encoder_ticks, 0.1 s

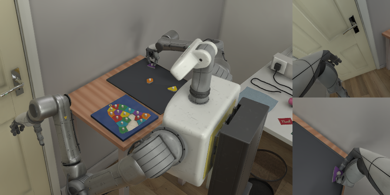R joints 30 71 -41 61 79 -36 5, 635 -731 25, 0 0 -100, 98 -20 0, 9, tips 16 33 134, 17 69 136, 7 47 80, -11 43 71. L joints 37 12 -6 118 9 -115 20, 635 225 224, 0 0 -100, -100 0 0, 104, tips 9 10 133, 25 -112 135, 6 -113 135, -11 -113 131. Torso joints 740. Base. Camera -297 971 1341, 38 -68 -63, -86 -51 3
2390,2853,1584,2740,2948,1639,2102,9,16,33,134,17,69,136,7,47,80,-11,43,71,2471,2180,1985,3386,2148,734,2273,104,9,10,133,25,-112,135,6,-113,135,-11,-113,131,740,0,0,2048

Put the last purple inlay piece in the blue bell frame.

2390,2854,1584,2741,2947,1639,2102,4,16,36,134,17,64,135,7,47,79,-11,43,71,2471,2180,1985,3386,2148,734,2273,104,9,10,133,25,-112,135,6,-113,135,-11,-113,131,740,0,0,2048
